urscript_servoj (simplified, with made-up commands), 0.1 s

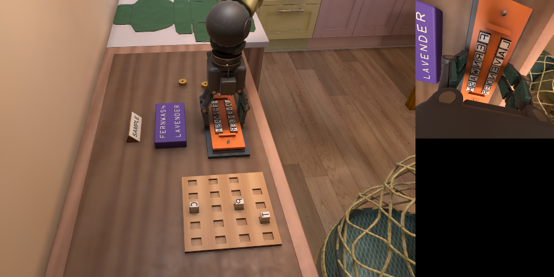R joints 115 24 57 107 -73 -63 -32, 686 0 44, 0 -1 -100, -97 -25 0, 73. Torso joints 527. Camera 630 606 555, 11 -71 -70, -99 -16 1
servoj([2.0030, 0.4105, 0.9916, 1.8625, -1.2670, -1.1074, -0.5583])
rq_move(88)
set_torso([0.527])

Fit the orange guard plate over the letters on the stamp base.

servoj([2.0001, 0.4091, 0.9882, 1.8620, -1.2702, -1.1029, -0.5571])
rq_move(108)
